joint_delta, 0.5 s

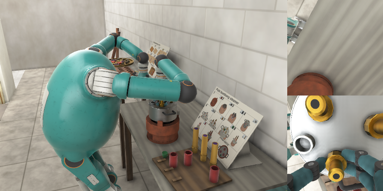R joints 90 39 -58 116 85 -102 106, 378 -30 229, 1 0 -100, 98 -21 0, 21, tips 0 -20 144, 12 17 146, -12 19 146. L joints 97 84 -84 133 -91 76 101, 362 245 191, 0 2 -100, 87 50 1, 126, tips 0 95 132, 12 -93 134, -12 -93 134. Torso joints 444. Base. Camera -85 -1190 769, 28 89 -37, 95 -30 -2

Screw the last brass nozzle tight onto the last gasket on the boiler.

R492497501499492496640485t500525488i500481492m500480492 L501500500499501501500500t500501499i500499500m500499500 B500500500
